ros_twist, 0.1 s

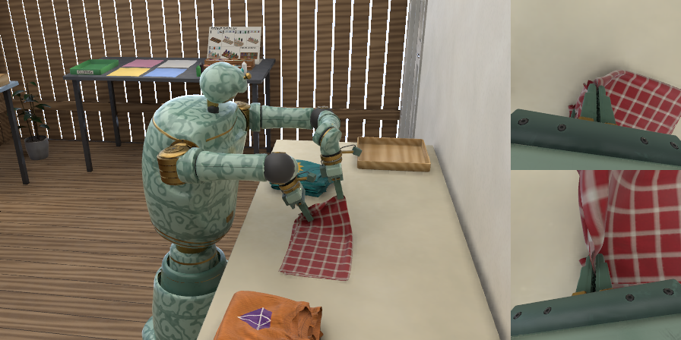R 435 54 28, 49 9 -87, 25 -97 4, 3. L 537 57 127, 22 5 -97, 26 -97 1, 2. Base. Camera 857 -1534 919, -33 85 -40, 94 35 -3

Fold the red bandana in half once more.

right_twist: {linear: {x: -0.018, y: -0.022, z: 0.056}, angular: {x: -0.08, y: 0.05, z: 0.01}}
right_gripper: {position: 0.005}
left_twist: {linear: {x: 0.005, y: -0.013, z: 0.002}, angular: {x: 0.00, y: 0.06, z: -0.03}}
left_gripper: {position: 0.000}
cmd_vel: {linear: {x: 0.000, y: 0.000}, angular: {z: 0.00}}
